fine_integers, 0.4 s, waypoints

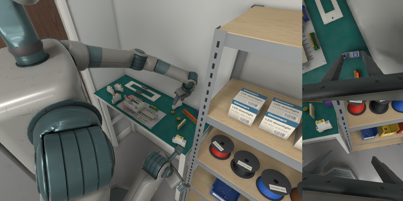R 373 -162 133, 46 12 -88, 3 -99 -12, 128. L 710 290 65, -3 37 -93, 100 7 0, 60. Base. Camera 122 -442 883, 34 67 -66, 87 -49 -5
37252,-16206,13279,-29323,-3,-7229,12800,71001,29002,6531,-19343,-20745,-3734,6011,0,0,0

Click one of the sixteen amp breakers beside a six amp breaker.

37238,-16196,13278,-29319,-2,-7240,12800,70991,29000,6464,-19317,-20753,-3820,3112,-4,-16,-1
